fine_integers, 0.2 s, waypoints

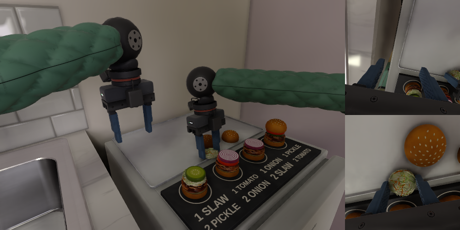R 698 -95 22, -16 -3 -99, 17 -99 0, 50. L 715 120 136, 0 0 -100, 18 -98 0, 69. Base. Camera 304 190 337, 85 -37 -37, -41 -91 -5
69825,-9505,2234,31031,2657,-2556,5021,71519,11975,13588,31274,2790,-1,6917,0,0,0

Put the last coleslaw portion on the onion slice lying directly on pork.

69595,-9828,3186,31032,2652,-2542,4915,71510,11983,13596,31275,2791,-5,6917,1,3,2
